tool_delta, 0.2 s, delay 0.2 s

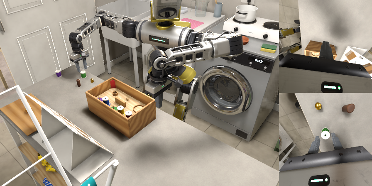R -402 788 1347, 0 100 0, -69 0 -72, 39. L 49 650 793, 0 100 0, -69 -1 -72, 0. Base. Camera 852, -3 59 80, 100 5 0

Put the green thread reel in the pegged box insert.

R500501505500500500500 L500500500 B500500500
